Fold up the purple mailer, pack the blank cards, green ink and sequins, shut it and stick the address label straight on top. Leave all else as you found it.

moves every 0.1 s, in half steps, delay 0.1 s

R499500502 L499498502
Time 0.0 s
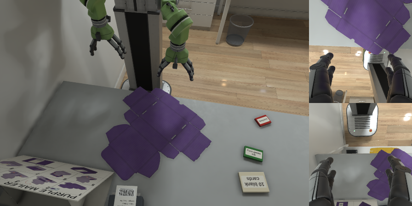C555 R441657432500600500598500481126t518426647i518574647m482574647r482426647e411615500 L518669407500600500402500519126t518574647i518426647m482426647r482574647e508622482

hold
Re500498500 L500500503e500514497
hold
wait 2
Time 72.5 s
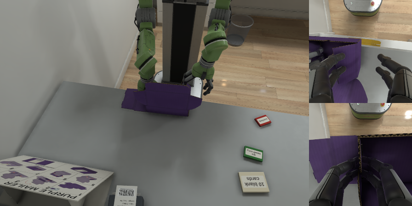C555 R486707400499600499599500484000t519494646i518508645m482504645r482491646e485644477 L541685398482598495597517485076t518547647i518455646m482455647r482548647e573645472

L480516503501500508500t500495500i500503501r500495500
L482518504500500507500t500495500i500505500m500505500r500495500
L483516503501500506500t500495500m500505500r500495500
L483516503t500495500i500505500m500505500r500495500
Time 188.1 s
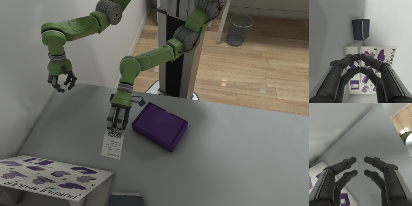C555 R389676397481596481569527567016t519484645i518516645m482515645r482485645e442631473 L456671339476547415489412455000t518504645i518495645m482495645r482505645e532647439

R490500500501504498500t500500501i500500501m500500501r500500501 L434504576496530502500
R493500500503504500500m500499500r500501500 L434504576496532502500
R491498499503506500500t500508497i500489496m500488495r500512495 L436504574495532504500
R491500499501506498500t500501500i500498500m500498500r500502500 L436506574496532505500
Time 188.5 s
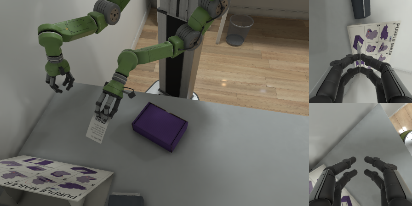C555 R387676397482597483572525565018t519483646i518517646m482516646r482484646e440630471 L441671356457544421480410461000t518504645i518495645m482495645r482505645e535647443

R490500500501506498500t500506498i500491497m500492497r500508497 L434506576498532503500
R492502501501506498500t500498502i500503502m500504503r500496503 L436504577496532502500
R491500499501506498500t500502501i500499502m500500502r500500502 L434504576495532504500
R491498499501504498500t500502501i500500502 L434506576495532504500
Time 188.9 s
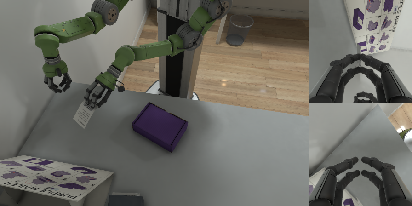C555 R385677397483597485576523561006t519488645i518510644m482509644r482491644e438629469 L426672372439541432474409469000t518504645i518495645m482495645r482505645e535648445

R492500501501504498500t500504499i500494498m500494498r500506498 L439504570496530502500
R496500502t500512495i500483492m500482492r500518492 L464502543499518502500
Rt500502500i500497499m500497499r500503499 L488502516
Rt500505498i500492497m500491496r500509496
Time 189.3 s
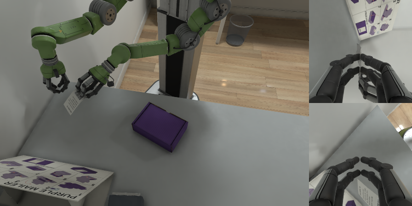C555 R383677396484598487578521559000t519492645i518506644m482506645r482494645e437628467 L413673386427538443470407477000t518504645i518495645m482495645r482505645e533648445

Rt500498502i500505503m500504502r500496502
Rt500498501
hold
L502498501
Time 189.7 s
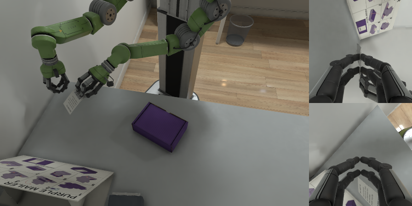C555 R383677396483598487578521559001t519491646i518508646m482508646r482492646e437628467 L413673386426538444470407477000t518504645i518495645m482495645r482505645e533648445

hold
R500498503
Lt500474482m500535474r500465475
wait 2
B498503503
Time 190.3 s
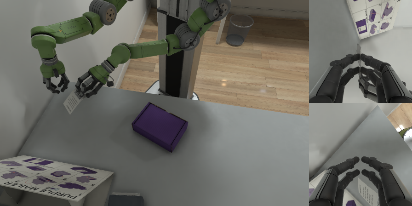C555 R383677396483598487578521559004t519490646i518510647m482510647r482491647e437628467 L413673386426538444470407477000t518504645i518494645m482495645r482505645e533648445

B492510514
B483521528
B474532541
B468539551
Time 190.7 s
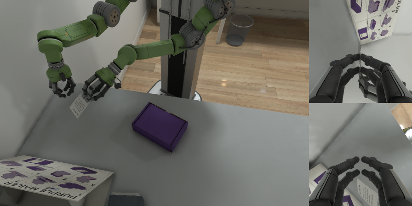C555 R395678389485598486574521564004t519490646i518510647m482510647r482490647e444628464 L426674381430538440471408475000t518504645i518494645m482495645r482505645e541648446

B464544557
L506498502499502502500 B462545559
L495500504 B463543557
B468538552
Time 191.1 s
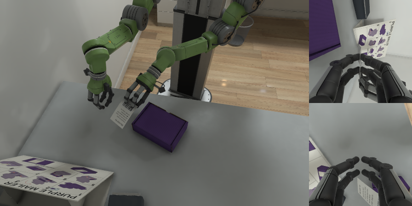C555 R443677372487598484562521576004t519490646i518510647m482510647r482490647e474628455 L475673369441537429477407471000t518504645i518494645m482495645r482505645e573648453

B474532542
B482522530
B491511516
hold
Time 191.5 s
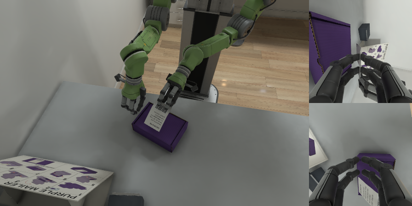C555 R474676365488598482552522582004t519490646i518510647m482510647r482490647e498628450 L505673366449537422481407469000t518504645i518494645m482495645r482505645e596648461

L491502499
hold
L503498502500498500500
hold
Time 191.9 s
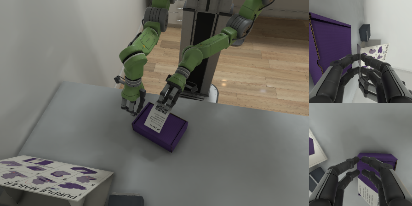C555 R472677365489598482553521582004t519490646i518510647m482510647r482490647e499628450 L504674365450538422480407468000t518504645i518494645m482495645r482505645e597648462

hold
hold
hold
hold
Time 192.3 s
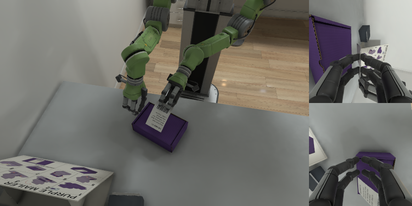C555 R473677365489598482552521582004t519490646i518510647m482510647r482490647e499628450 L505673366450537422480407468000t518504645i518494645m482495645r482505645e597648462

R500500500 L497502500
R511502491 L492520494
R524508481503500500500 L487536488
R528512476504500498500 L491536491
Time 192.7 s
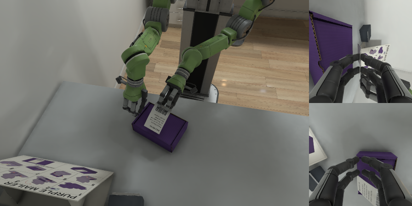C555 R474678363489598482552521583004t519490646i518510647m482510647r482490647e499628450 L503677365450537422480407468000t518504645i518494645m482495645r482505645e596649461

R529510474 L500530500
R528510476501502498500 L504526508
R525508479503500500500 L508524513
R515504489501500498500 L509520514
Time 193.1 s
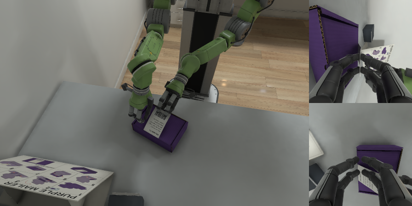C555 R481681357490598486553517583004t519490646i518510647m482510647r482490647e501625442 L503684365450537422480407468000t518504645i518494645m482495645r482505645e595651461

R511502495 L509520514
R534516480 L506512509
R562534463 L502504504
R558540465
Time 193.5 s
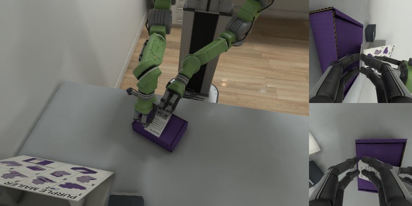C555 R486684353491599486553517583004t519490646i518510647m482510647r482490647e502624440 L504687367450537422480407468000t518504645i518494645m482495645r482505645e596651462

R535540479
R516536492
R504532501
R501522506
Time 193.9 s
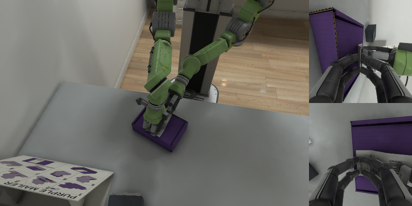C555 R493691349491598485553517583002t519490646i518508646m482509646r482490647e506624435 L504687366450538422480407468000t518504645i518495645m482495645r482505645e596651462

hold
Ri500504502 L500498500500502500500
Ri500505503m500504503
L500498503500500500500
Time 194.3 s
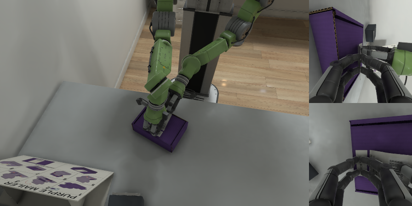C555 R493692349491598485553518583000t519490646i518507645m482507645r482491647e506624435 L504687366450538422480407468000t518504645i518495645m482495645r482505645e596651461

Ri500506503m500505503r500499500
Ri500507503
Ri500507504m500506504 L500500500500500500500
Ri500508504m500507504
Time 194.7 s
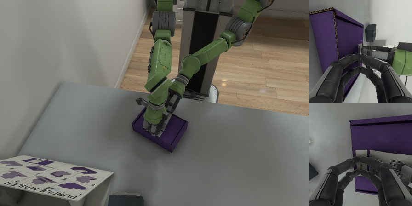C555 R493692349491598485553518583001t519490646i518507645m482507645r482490647e506624435 L504687367450538422480407468000t518504645i518495645m482495645r482505645e596651461

hold
Ri500509504m500508504
hold
Ri500510504m500508504 Lt500482489i500525485m500525486r500476486
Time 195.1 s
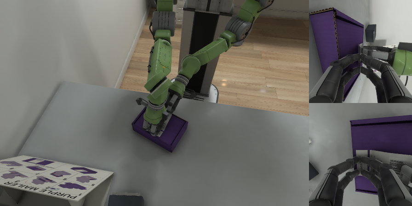C555 R493692349491598484553518583001t519490646i518507645m482508646r482490647e506624435 L504687367450538422479407468000t518504645i518495645m482495645r482505645e596651461

Rm500509504 Lt500496498i500506498m500506498r500494498
Ri500511504 Lt500502500i500498500m500498500r500502500
Ri500511505 Lt500503500i500497500m500497500r500502500
R501520506i500512505m500510504 Lt500503499i500496500m500497499r500503499
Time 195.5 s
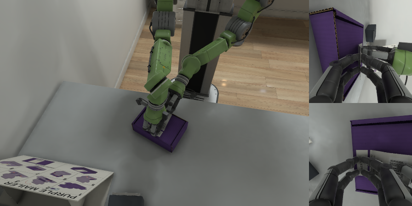C555 R493692349491598484553518583002t519490646i518508646m482508646r482490647e506624435 L504687367450538422480407468000t518507646i518494645m482493646r482507646e596651461

Lt500503499i500496500m500497499
Rm500510504 Lt500507500i500491501m500493500r500507500
Ri500512505 Lt500509501i500488501m500491501r500510501
Ri500513505m500510504 Lt500508501i500487501m500492501
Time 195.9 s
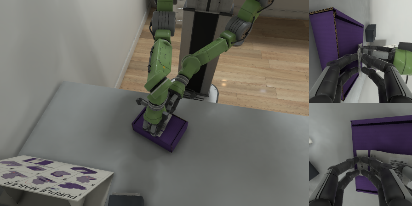C555 R493691348491598484553518583002t519490646i518508646m482509646r482490647e506624435 L504687367450538422480407468009t518513645i518487645m482488645r482512645e596651461

Li500489501m500495501
Rm500510504 Lt500502501i500491502m500496501
Rm500511504 Lt500500501m500498501
R501522508503500500500i500513504 Li500492502
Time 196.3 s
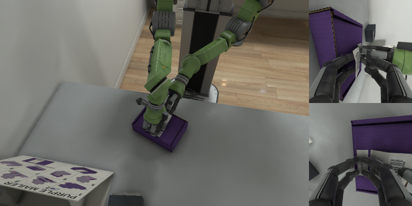C555 R493691348490598484553518583002t519490646i518509646m482509646r482490647e506624434 L504686366450537422480407469022t518519646i518481646m482482646r482518646e596651461

Ri500514504
hold
L504506505
R501522508m500511504 L509504511
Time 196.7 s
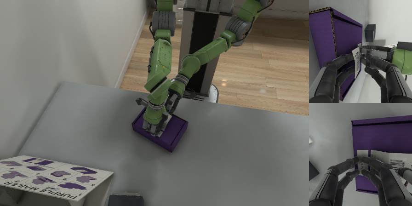C555 R493691348490598484553518583003t519490646i518509646m482510646r482490647e506624434 L504686366450538422479407469022t518518647i518481646m482481647r482519646e596651461

L515504521
L518504523
Ri500512504 L519504524
L523504529i500497500
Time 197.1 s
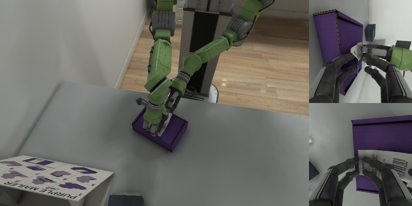C555 R493691348491598485553518583006t519490646i518512647m482512647r482490647e506624434 L506686370450537422480407469023t518518647i518479647m482481647r482519646e598651463

Ri500510504m500508503 L522496531i500499501
Ri500510504m500507503 L523492537i500505500
Ri500510504 L523490537i500506499
Ri500509504 L513494522
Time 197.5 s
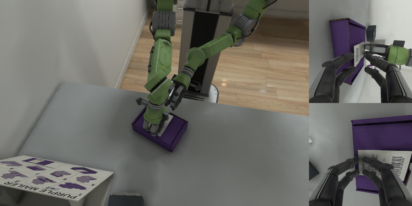C555 R493691348491598485553518583005t519490646i518512647m482512647r482490647e506624434 L512685379450538422479407468023t518518647i518479648m482481647r482519646e607651470

Rm500507503
Ri500509504m500507503
Rm500506503
hold
Ri500509504
Ri500509504 L497502498
Rm500506503
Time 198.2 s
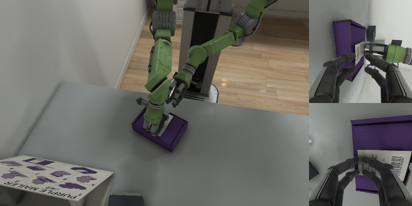C555 R493691348490598485553518583004t519490646i518511647m482511647r482490647e506624434 L513685380450538422480407468022t518518647i518481647m482481647r482519646e607651470

Ri500509504
Rm500506503
Ri500508504
Rm500506503
hold
R498506506m500506503 L519496494505500496500
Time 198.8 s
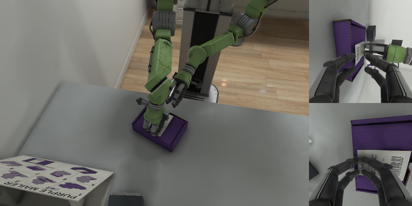C555 R493691349490598485553518583004t519490646i518510647m482510647r482490647e506624434 L512685379450538422480407468022t518518647i518481647m482481647r482519646e607651470

R500484507i500509503 L548490488512500494500
R503472510 L563486489514500491500
R509466514501500498500i500501499m500499499 L568482492515500489500
R521480533505500496500i500494497m500496497 L569482494515500489500
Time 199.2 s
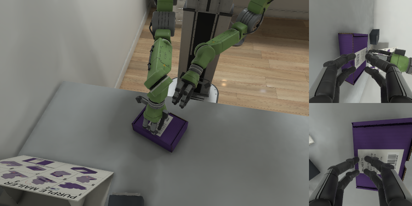C555 R493688349491599486553517583011t519490646i518518650m482515650r482490647e506624435 L523683377453547426475412460022t518518647i518481647m482481647r482519646e611648473

R531500550509500494500i500493497m500495497 L566484491515500489500
R525526543508500496500 L545490493513500492500
R512548521i500497499
R502542507
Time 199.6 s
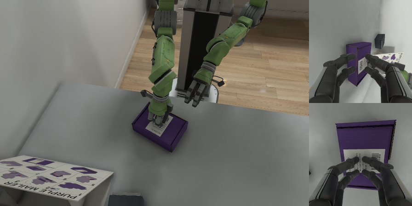C555 R499690358494599490554512583005t519490646i518511647m482510647r482490647e507627440 L534681376455557431469418452022t518518647i518481647m482481647r482519646e613644477

R500518503501500498500
R499498504
R499476502r500501500
R502464504i500502501m500502501
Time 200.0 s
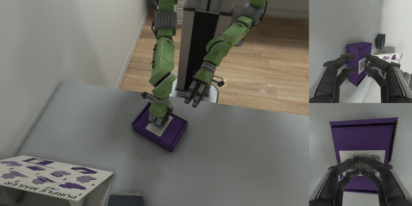C555 R499692358494599491554510584003t519490646i518509646m482509646r482489647e508628441 L534681375456558431469418451022t518518647i518481647m482481647r482519646e613643477

R508466513503500500500
R519482531505500496500
R529498546509500494500
R525526541
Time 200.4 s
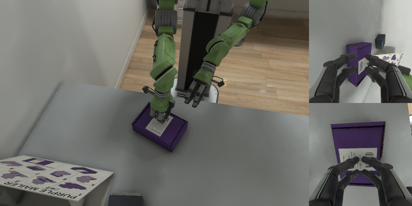C555 R502686362496600494554507584004t519490646i518510647m482510647r482490646e508627443 L534681375456557431469418452022t518518647i518481647m482481647r482519646e613643477

R512550521504500498500
R504544508
L500500500
R500494503
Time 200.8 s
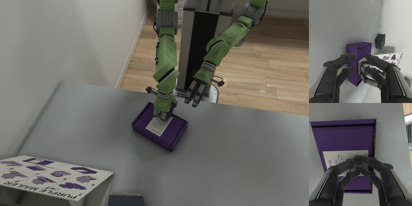C555 R504692366498600496554505584003t519491646i518510646m482510646r482491646e509630446 L534681376456557431469418452022t518518647i518481647m482481647r482519646e613643477

R500468503
R489440505
R478426513496500502500t500498500i500501500m500501500r500498500
R456438527495500504500t500496500i500504500m500504500r500496500
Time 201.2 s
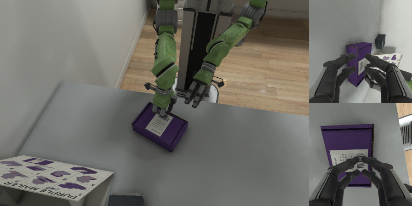C555 R503684367497600496554505584004t519490646i518510647m482510647r482490646e509629446 L534681375456558431469418451022t518518647i518481647m482481647r482519646e613644477

R434460536492500507500t500499500i500501500m500501500r500498500
R422474539490500507500t500495500i500505500m500505500r500494500
R419480540490500507500t500499500i500501500m500501500r500498500
R419480540490500507500t500493500i500507500m500507500r500494500
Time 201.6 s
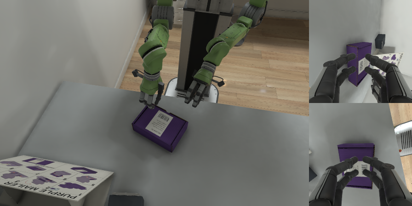C555 R488675374493599488554514583012t519486646i518514647m482514647r482486646e505629454 L534681375455557431469418452022t518518647i518481647m482481647r482519646e613643477

R420478538491500509500t500499500i500502500m500502500r500499500e483502540 Le498502499
R422478539491500509500t500494500i500507500m500507500r500494500e483502537
R423478541490500507500t500495500i500506500m500506500r500494500e482506534
R446484530494500505500t500495500e489506522
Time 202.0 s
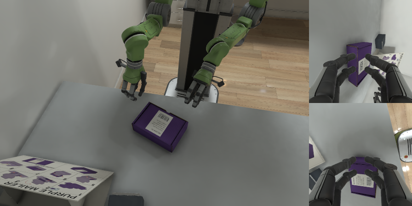C555 R470671382488597480553523582022t519481646i518519647m482519647r482482646e501631464 L534681375456558431469418451022t518518647i518481647m482481647r482519646e613644477

R479492512e495500506
Re498498499
R503500500
hold
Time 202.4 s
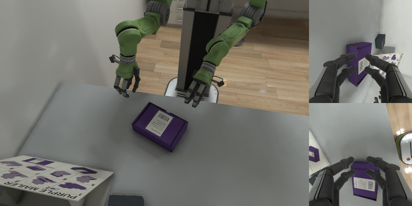C555 R465669384486597479552525581029t519478646i518523647m482523647r482478646e500631467 L534681375456558431469418452022t518518647i518481647m482481647r482519646e613644477

R502498501499500502500
R500498503 L502498504
L502496507
hold
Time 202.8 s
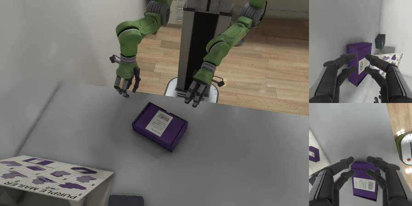C555 R465669384486597478552526581029t519478646i518523647m482523647r482477646e500632467 L534681376456558431469418451022t518518647i518481647m482481647r482519646e613644477

hold
hold
hold
hold
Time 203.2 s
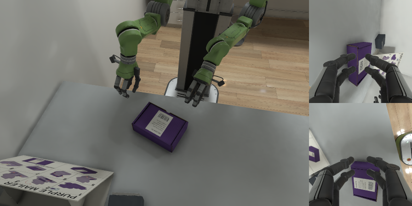C555 R465670384486597478552526581029t519478646i518523647m482523647r482477646e500632467 L534681376456558431469418451022t518518647i518481647m482481647r482519646e613644477

hold
hold
hold
hold
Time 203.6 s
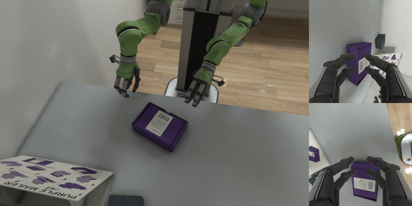C555 R465669384486597478552526581029t519478646i518523647m482523647r482477646e500632467 L534681376456557431469418452022t518518647i518481647m482481647r482519646e613644477

done
